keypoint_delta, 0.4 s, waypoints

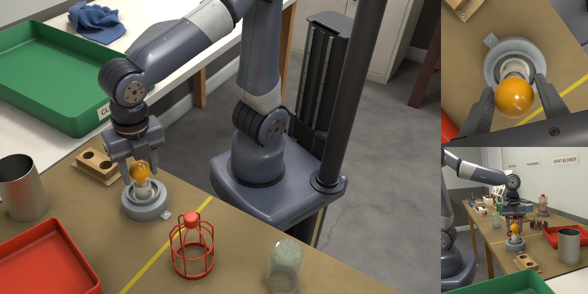R -166 606 608, 0 100 1, 86 0 51, 50. Camera 705, 0 66 75, 100 0 0

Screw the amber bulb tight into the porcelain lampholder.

R500500499549501468451500535
